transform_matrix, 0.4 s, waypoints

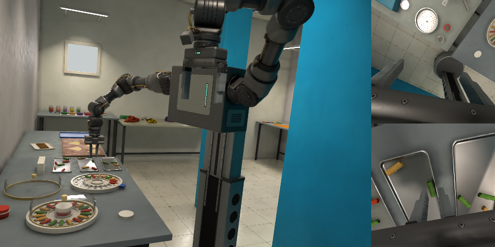R 268 -685 45, 0 0 -100, -96 29 1, 20. L 488 403 486, 0 0 -100, 0 -100 0, 110. Base. Camera 1010 930 509, -67 -74 -13, -75 66 9
right matrix: -0.291 -0.957 -0.005 0.268 -0.957 0.291 0.003 -0.685 -0.001 0.005 -1.000 0.045; gripper: 0.020
left matrix: 1.000 -0.001 -0.001 0.488 -0.001 -1.000 0.000 0.403 -0.001 0.000 -1.000 0.486; gripper: 0.110
base: 0.000 0.000 0.000

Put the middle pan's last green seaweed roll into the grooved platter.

right matrix: -0.282 -0.959 -0.005 0.274 -0.959 0.282 0.001 -0.684 0.001 0.005 -1.000 0.023
